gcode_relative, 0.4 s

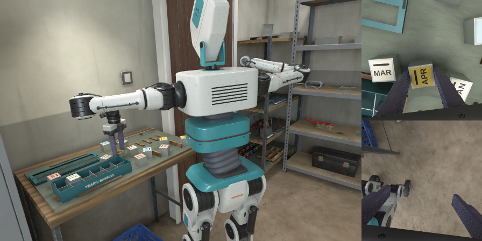R 288 -330 219, 0 0 -100, 0 -100 0, 128. L 339 425 59, 0 0 -100, 70 -71 0, 50. Base. Camera -864 523 566, 89 -34 -29, -37 -93 -6

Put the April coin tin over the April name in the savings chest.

T2 G91 G1 X0.9 Y0.2 Z8.9 A0.0 B0.0 C0.0 S37.2
